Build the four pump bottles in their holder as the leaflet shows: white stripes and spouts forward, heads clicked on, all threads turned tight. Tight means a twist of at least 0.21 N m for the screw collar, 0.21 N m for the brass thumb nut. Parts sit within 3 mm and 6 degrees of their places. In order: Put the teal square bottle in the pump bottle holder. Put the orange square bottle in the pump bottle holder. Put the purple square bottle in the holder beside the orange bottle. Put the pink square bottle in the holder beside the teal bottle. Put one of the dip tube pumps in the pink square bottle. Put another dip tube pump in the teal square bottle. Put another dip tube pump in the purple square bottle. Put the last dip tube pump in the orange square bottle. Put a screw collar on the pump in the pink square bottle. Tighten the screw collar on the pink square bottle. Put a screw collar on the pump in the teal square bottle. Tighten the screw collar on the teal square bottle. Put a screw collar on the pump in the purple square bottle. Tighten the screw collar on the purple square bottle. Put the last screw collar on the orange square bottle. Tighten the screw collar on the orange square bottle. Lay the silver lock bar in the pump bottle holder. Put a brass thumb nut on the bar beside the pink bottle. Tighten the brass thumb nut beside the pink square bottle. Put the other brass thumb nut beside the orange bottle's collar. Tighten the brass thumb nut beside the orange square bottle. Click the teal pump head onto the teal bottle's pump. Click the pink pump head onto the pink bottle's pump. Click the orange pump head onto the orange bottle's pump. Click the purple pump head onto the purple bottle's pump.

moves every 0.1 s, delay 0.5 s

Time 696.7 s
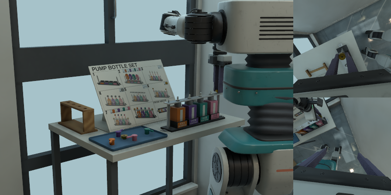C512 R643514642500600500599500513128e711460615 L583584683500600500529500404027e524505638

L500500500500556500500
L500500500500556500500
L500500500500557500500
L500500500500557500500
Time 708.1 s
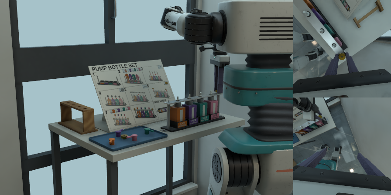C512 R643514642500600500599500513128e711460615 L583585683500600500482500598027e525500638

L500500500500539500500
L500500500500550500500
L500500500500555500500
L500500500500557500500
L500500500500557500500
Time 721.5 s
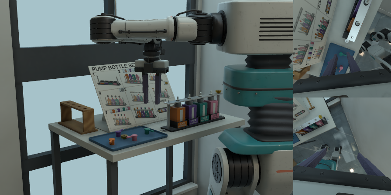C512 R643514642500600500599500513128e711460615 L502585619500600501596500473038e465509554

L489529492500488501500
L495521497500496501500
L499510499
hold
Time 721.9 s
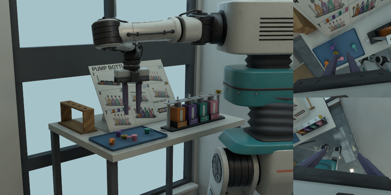C512 R643514642500600500599500513128e711460615 L483593604501600500589499545038e471511531

hold
hold
L500506500
L501512500
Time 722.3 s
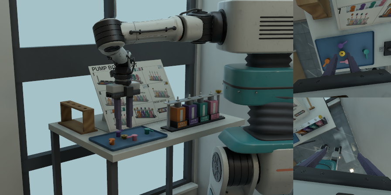C512 R643514642500600500599500513128e711459615 L477605600500600500577500564038e472512529

L501514500
L500514500
L500512500
L500509500
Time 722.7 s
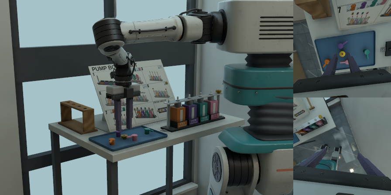C512 R643514642500600500599500513128e711460615 L477606599500600500577500564038e472512530

L500505499
hold
hold
L500500501500500500462
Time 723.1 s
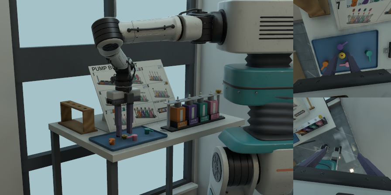C512 R643514642500600500599500513128e711460615 L477611599500600500577500564038e471511532

hold
hold
hold
hold
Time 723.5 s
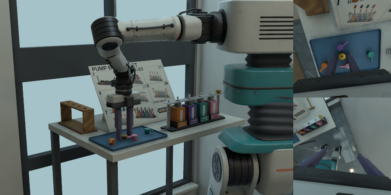C512 R643514642500600500599500513128e711459615 L477614599500600500577500563038e470511534

hold
L502491501500498500500
L505482504500496500500
L515475510500489500500e500503499
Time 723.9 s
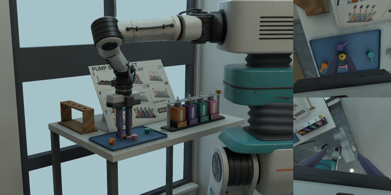C512 R643514642500600500599500513128e711460615 L477614600500600500577500563027e470511534

L526471518500482500500e496503509
L534471523500477500500e493503521
L538472526500474500500
L539472527500473500500
L540473527500473499500
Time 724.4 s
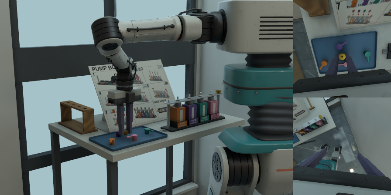C512 R643514642500600500599500513128e711459615 L479609601500600500574500567027e471511533

L540473527500472499500
L540473528500472499500
L540473527500472500500
L538474526500473500500
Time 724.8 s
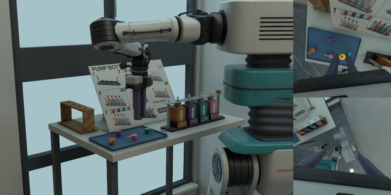C512 R643514642500600500599500513128e711460615 L494596611499600500545500589027e468512541

L534479523500476499500e509484546
L528486519500480499500e510485537
L519495513500487499500
L511502508501492499500
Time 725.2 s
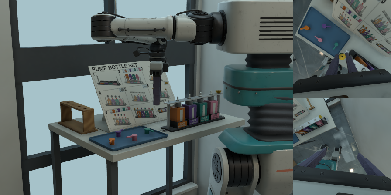C512 R643514642500600500599500513128e711460615 L512584624499600500505500600027e465507563

L505503504
L501502501500499500500
hold
hold
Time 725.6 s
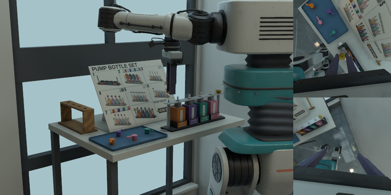C512 R643514642500600500599500513128e711460615 L525576633499600500472500596027e468500584

L495500498
L491501496
L489503496
L490504496
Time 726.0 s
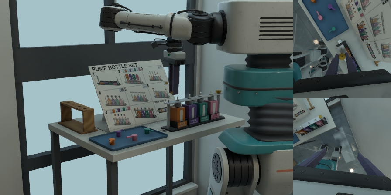C512 R643514642500600500599500513128e711460615 L527577634500600500467500595027e469500587

L493506498
L495507499
L498508499
L500507499
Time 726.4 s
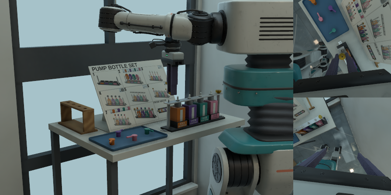C512 R643514642500600500599500513128e711460615 L525577633500600500467500595027e469500585

L500506500
L500506500
hold
hold
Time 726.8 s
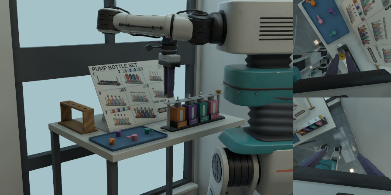C512 R643514642500600500599500513128e711460615 L522580632500600500468500595027e467502582

hold
L500501500
L500502500
L500503500
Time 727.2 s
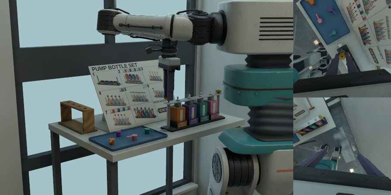C512 R643514642500600500599500513128e711460615 L522583632500600500468500595027e467503582

L500503499500502500500
L500501500500512500500
L500501500500525500500
L500501500500539500500e500498500
L500501500500551500500
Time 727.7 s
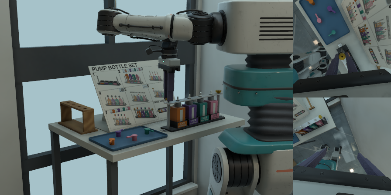C512 R643514642500600500599500513128e711460615 L522583632500600500468500595027e467503582

L500501500500556500500
L500501500500556500500
L500501500500556500500e500498500
L500501500500557500500
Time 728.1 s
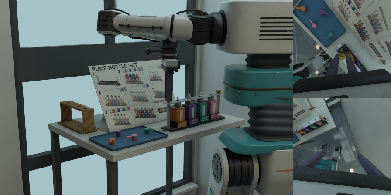C512 R643514642500600500599500513128e711460615 L522584632500600500494500600026e467503582

L500501500500557500500
L500501500500557500500
L500501500500556500500e500497500
L500501500500556500500
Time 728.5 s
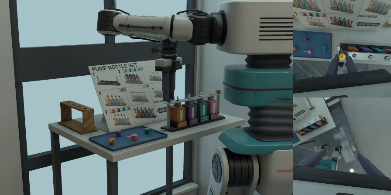C512 R643514642500600500599500513128e711460615 L522584633500600500570500572026e467503582

L500501500500557500500
L500501500500557500500
L500501500500556500500e501498502
L500501500500556500500
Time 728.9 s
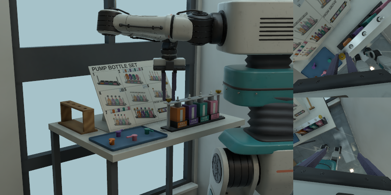C512 R643514642500600500599500513128e711460615 L522584633500600500600500493026e468503582

L500501500500557500500
L500501500500557500500
L500501500500556500500e501498501
L500501500500556500500
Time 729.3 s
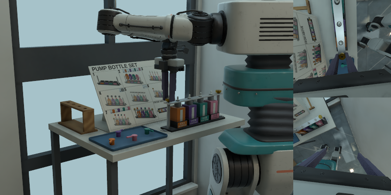C512 R643514642500600500599500513128e711460615 L522584633500600500560500420026e468503582

L500501500500557500500
L500501500500557500500
L500501500500556500500e500498500
L500501500500556500500
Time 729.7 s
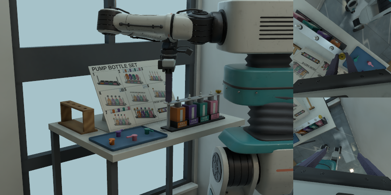C512 R643514642500600500599500513128e711460615 L522584632500600500479500402026e468503582

L500501500500557500500
L500501500500555500500
L500501500500545500500
L500502500500532500510e500497500
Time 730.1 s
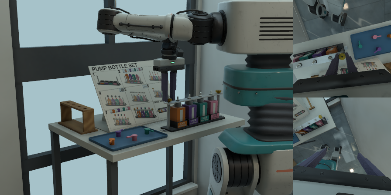C512 R643514642500600500599500513128e711460615 L522584632500600500412500452026e468502582

L500501500500517500508
hold
hold
hold
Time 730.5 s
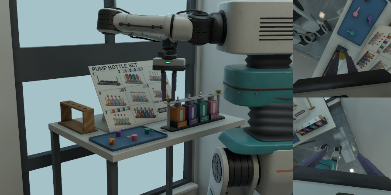C512 R643514642500600500599500513128e711460615 L522584632500600500405500532026e468502582

hold
L500500500500498500500
L500500500500488500500
L500500500500476500500
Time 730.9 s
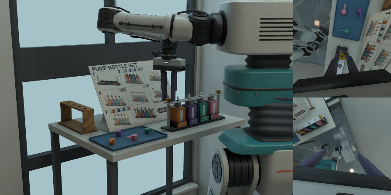C512 R643514642500600500599500513128e711460615 L522584632500600500415500552035e468501582

L500500500500461500500
L500500500500450500500
L500500500500445500500e500500500
L500500500500444500500
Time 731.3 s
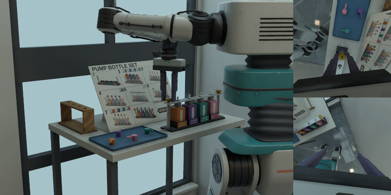C512 R643514642500600500599500513128e711460615 L522584632500600500413500549034e468501582

L500500501500445500500
L500500500500445500500e500499500
L500500500500444500500
L500500500500444500500
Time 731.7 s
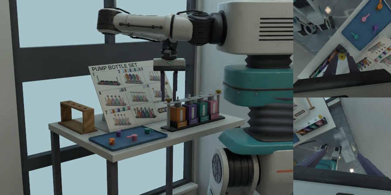C512 R643514642500600500599500513128e711460615 L522584632500600500401500488034e468502582

L500500500500444500500
L500500500500444500500e500498500
L500500500500444500500
L500500500500444500500
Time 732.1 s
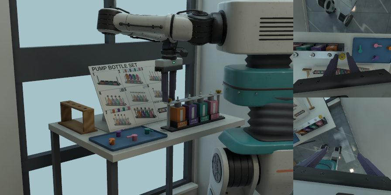C512 R643514642500600500599500513128e711460615 L522584632500600500443500418034e468502583

L500501500500444500500
L500500500501445500500e501499500
L500500500501445500500
L500500500500444500500
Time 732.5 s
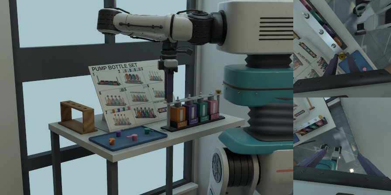C512 R643514642500600500599500513128e711460615 L522584632500600500525500403034e468502583

L500500500500444500500
L500500500500444500500e500498500
L500500500500444500500
L500500500500445500500
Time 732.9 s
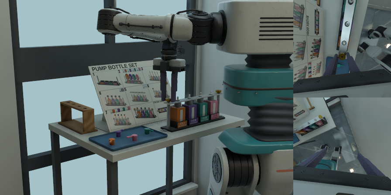C512 R643514642500600500599500513128e711460615 L522584633500600500589500454034e468502582

L500500499500445500500
L500500500500444500500
L500500500500444500500e501498501
L500500500500446500500
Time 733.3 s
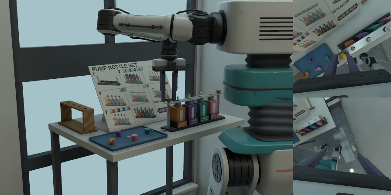C512 R643514642500600500599500513128e711460615 L522584633500600500593500537034e468503582

L500500500500456500500
L500500500499469500465
L500500500499483500500
hold
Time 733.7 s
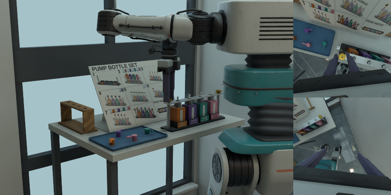C512 R643514642500600500599500513128e711460615 L522584632500600500534500594034e467503582

hold
hold
hold
hold
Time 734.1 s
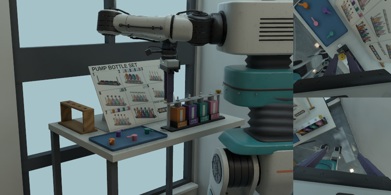C512 R643514642500600500599500513128e711460615 L522584632500600500476500597034e468503582

hold
L500500500500512500500
L500500500500526500500
L500500500500540500500e499498499
L500500500500550500500
L500500500500555500500
